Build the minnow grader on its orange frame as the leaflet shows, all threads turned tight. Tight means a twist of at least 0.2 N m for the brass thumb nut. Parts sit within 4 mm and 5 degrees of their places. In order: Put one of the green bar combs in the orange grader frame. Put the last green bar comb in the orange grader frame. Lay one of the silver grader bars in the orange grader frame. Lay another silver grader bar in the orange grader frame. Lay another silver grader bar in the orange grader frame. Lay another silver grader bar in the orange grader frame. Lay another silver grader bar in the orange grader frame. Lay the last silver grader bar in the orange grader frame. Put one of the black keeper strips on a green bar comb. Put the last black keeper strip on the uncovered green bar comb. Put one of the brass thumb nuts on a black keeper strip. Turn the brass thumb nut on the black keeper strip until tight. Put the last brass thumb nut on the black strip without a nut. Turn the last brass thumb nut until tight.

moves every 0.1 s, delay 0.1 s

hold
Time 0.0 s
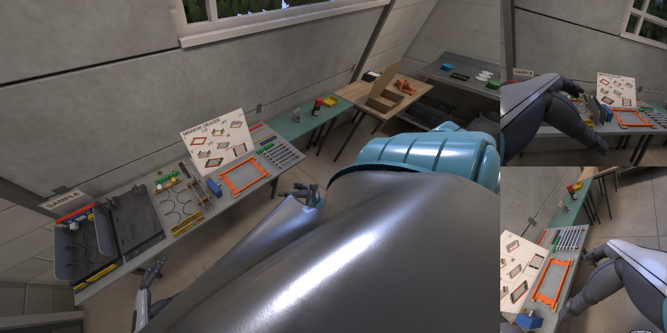C552 R540648336427549547567542561096t515488623i521606624m504606625e603565312 L443650263547551572572525435096t515512623i524395624m506394625e449600150 E458552

hold
Li501500500
Li502500500m501500500
Lm502500500
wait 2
Li501500500
hold
Li501502501
L497499500499499501500t500495501i500509501m500506500
L492497499497499503500t500489501i500514501m500512500
L486496499494498506500t500489501i500512500m500512500
L479494499491496509500t500487500i500510499m500512500
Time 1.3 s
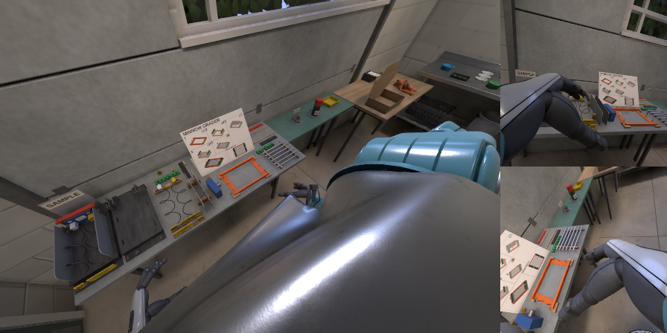C552 R540648336427549547567542561096t515488623i521606624m504606625e602565312 L441649262544555571572525435086t515505624i524406626m506402625e448600149 E458552

L474493499489495512500t500488500i500511500m500512500
L472492499488495513500t500488500i500512500m500512500
L472491499488494513500t500487500i500513500m501512500
L471491499489494513500t500489500i500505500m501512500
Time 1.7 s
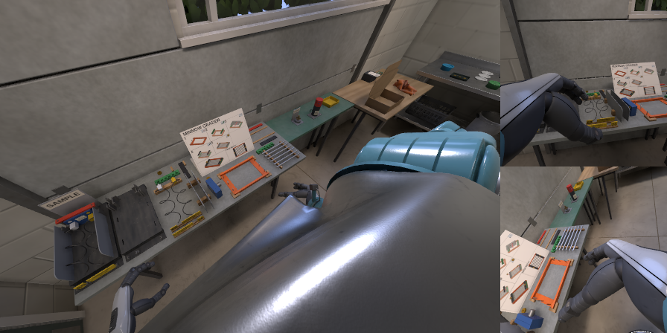C552 R540648336427549547567542561096t515488623i521606624m504606625e603565312 L430647261529572563572527436058t515491624i524419625m506416625e439597147 E458552

L471492498489494513500t500491500i500505500m500505500
L471492499489494513500t500498500m500505500
L469492499489493514500t500498500
L466492499489493514500t500497499i500502499m500504499e483499509
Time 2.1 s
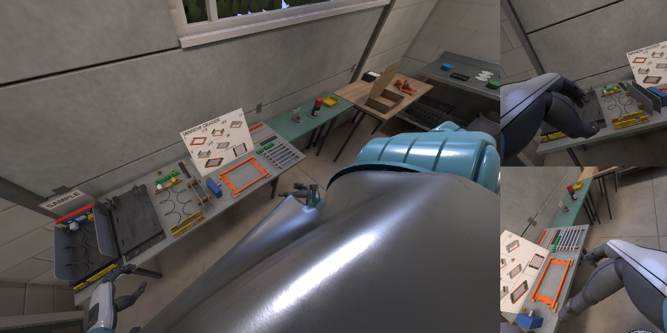C552 R540648336427549547567542561096t515488623i521606624m504606625e603565312 L416644260508585552572531438042t515482624i524425625m506425625e431595149 E458552

L462491498490493513500t501486498i499507499m500508498
L456490498490492513500t500497500i500502500m500502500
L452489497491492512500t500502501i500499501m500498501
L451489497493493511500
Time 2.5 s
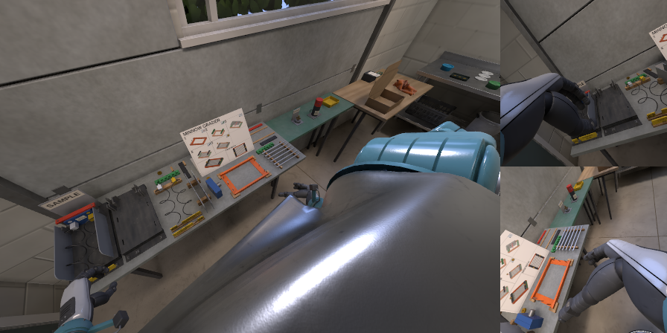C552 R540648336427549547567542561096t515488623i521606624m504606625e603565312 L398640259486591538572536441029t516474624i523430625m507430625e424595153 E458552

L450489497494493510500
L449489497495493508500i500499500e480494510
L449489497497493506500e480492509
L449489496498494505500e482492508
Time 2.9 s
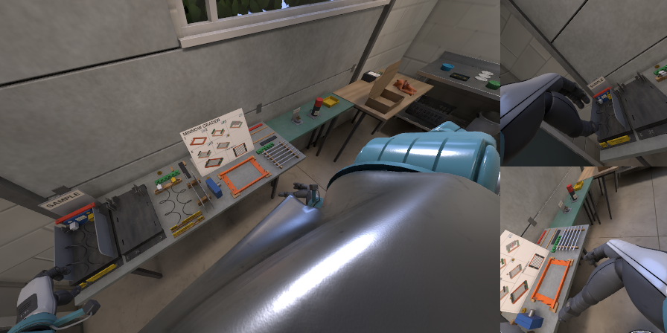C552 R540648336427549547567542561096t515488623i521606624m504606625e603565312 L376635257471591528573540445038t515480625i524427626m507427625e416593157 E458552

L451490496499494505500e484493508
L454490496499495504500
L462491497500496503500
L473494498500497502500
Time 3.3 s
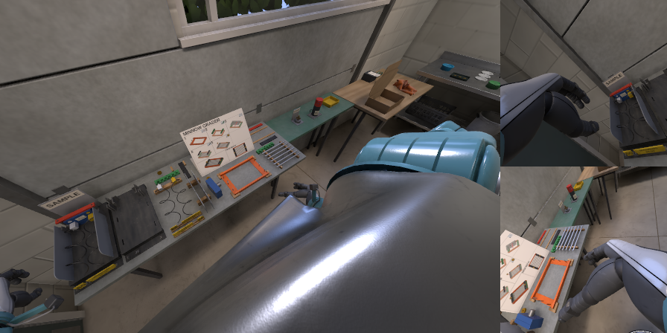C552 R540648336427549547567542561096t515488623i521606624m504606625e603565312 L356631256463590524575544450038t515480625i524426626m507427625e409589160 E458552

L485497499
hold
hold
hold
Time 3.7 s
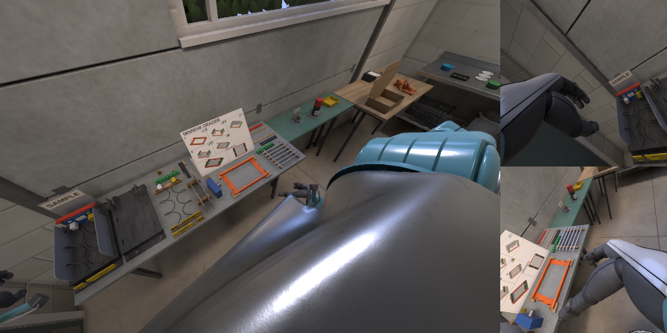C552 R540648336427549547567542561096t515488623i521606624m504606625e603565312 L350630255462589523575545452038t515480625i524426626m507427625e407588162 E458552

hold
B501499499
B506496494
B514489486
B524481477
B533474468
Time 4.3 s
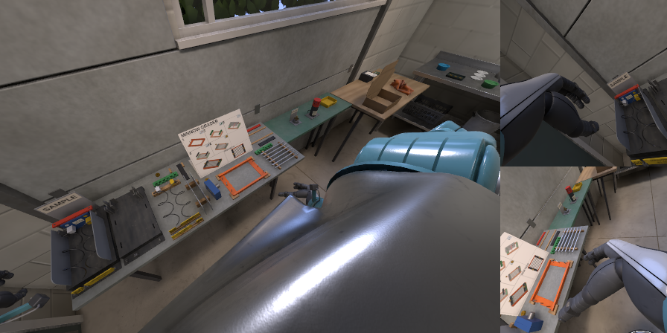C551 R540647336427549548567542561096t515488623i521606624m504606625e603565313 L350630256462589524575545452038t515480625i524426626m507427625e407588163 E458552

B540468461
B544463455
B547460452
B549459451
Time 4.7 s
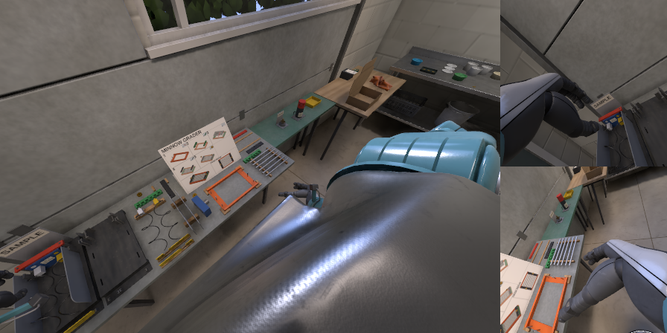C552 R540648336427549547567542561096t515488623i521606624m504606625e603565312 L350630255462589523575545452038t515480625i524426626m507427625e407588162 E458552

B549460451
B546462453
B542465457
B536470463
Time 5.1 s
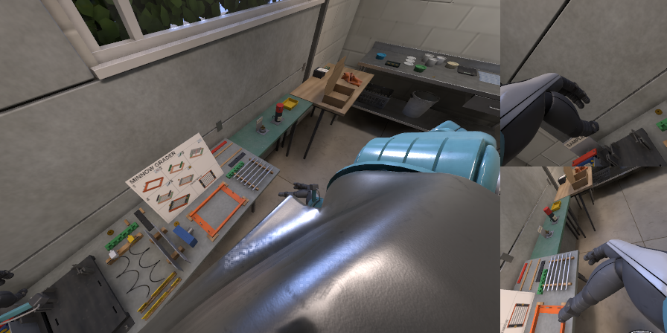C552 R540648335427549547567542561096t515488623i521606624m504606625e603564311 L350630255462589523575545452038t515480625i524426626m507427625e407588161 E458552

B529477471
B520484479
B511491488
hold
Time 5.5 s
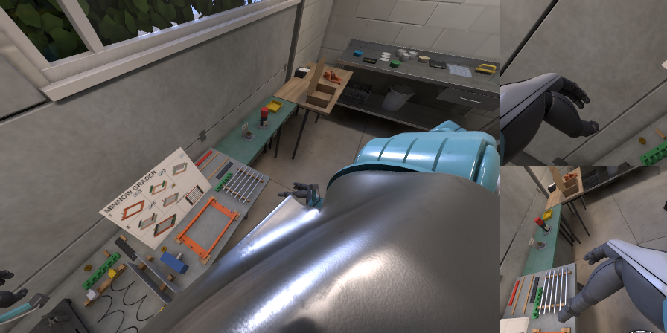C552 R540648335427549547567542561096t515488623i521606624m504606625e603564311 L350630255462589523575545452038t515480625i524426626m507427625e407588161 E458552

hold
hold
hold
hold
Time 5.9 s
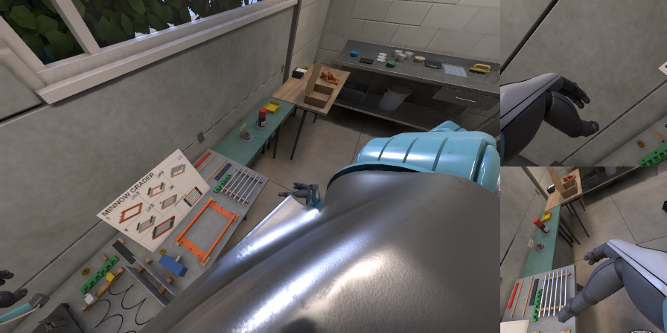C551 R540648336427549547567542561096t515488623i521606624m504606625e602565312 L350630255462589523575545452038t515480625i524426626m507427625e407588162 E458552

hold
hold
hold
R500501500 L500501500
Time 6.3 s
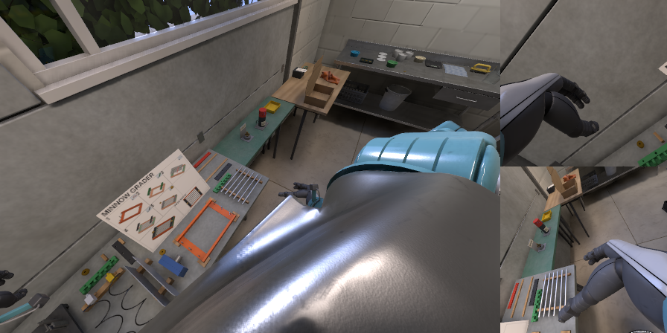C552 R540648336427549547567542561096t515488623i521606624m504606625e603565312 L350630255462589523575545452038t515480625i524426626m507427625e407588162 E458552

R500504501e500504501 L500504501e505509501
R500509500e499509502 L500509501e509518501
R500515500e499515502 L500515500e510525502
R500519500e499519501 L500519499e510528502
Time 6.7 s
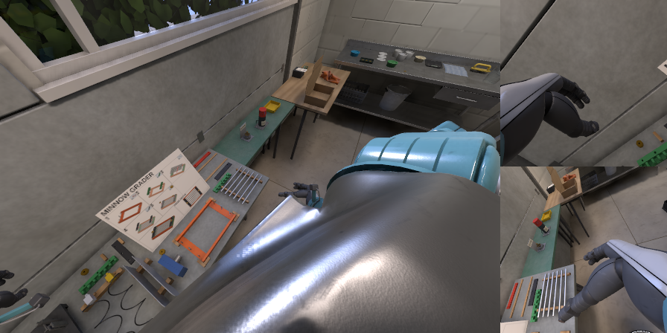C552 R540648336427549547567542561096t515488623i521606624m504606625e602565312 L350630255462589523575545452038t515480625i524426626m507427625e409590162 E458552

R500523500e499523500 L500524499e510531503
R500527500e499526498 L500528500e511532504
R500525500e499524499 L500525500e509530503
R500521500e499521501 L500521500e506527502
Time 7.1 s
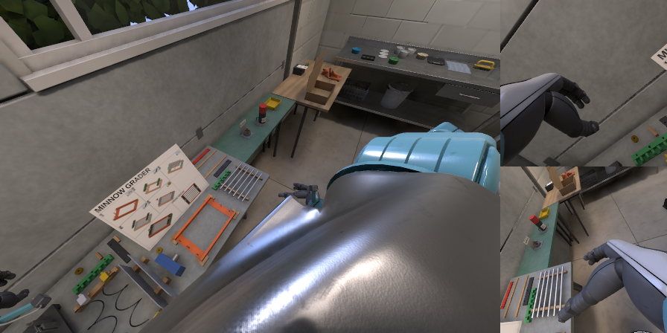C552 R540649336427549547567542561096t515488623i521606624m504606625e602566312 L350632255462589523575545452038t515480625i524426626m507427625e413594163 E458552

R500520500e499520502 L500520500e505526502
R500521500e499521501 L500521500e505526502
R500522500e499521501 L500522500e505526502
R500522500e499522501 L501522500e505526502
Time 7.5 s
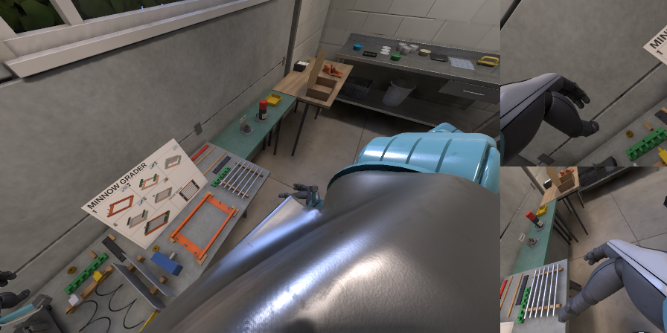C552 R540649335427549547567542561096t515488623i521606624m504606625e602566312 L350631255462589523575545452038t515480625i524426626m507427625e416597164 E458552

R500521500e499521501 L500521500e504525502
R500521500e499521501 L500521500e504525502
R500521500e499521501 L500522500e505525503
R500520500e499520501 L500520501e504525503
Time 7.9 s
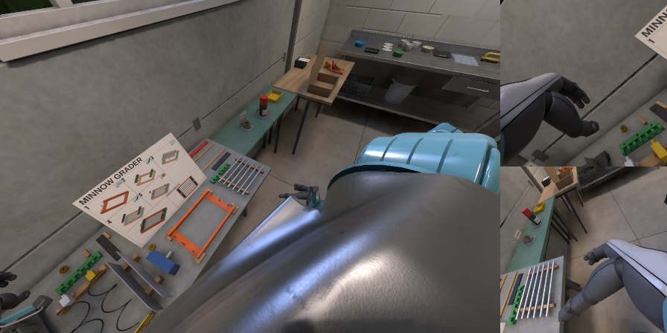C552 R540649335427549547567542561096t515488623i521606624m504606625e602566312 L351632254462589523575545452038t515480625i524426626m507427625e418598164 E458552

R500521500e499520501 L500520500e504524503
R500520500e499519502 L500519500e503523502
R500521500e499520501 L500521500e504524502
R500520500e499520502 L500521500e504525503
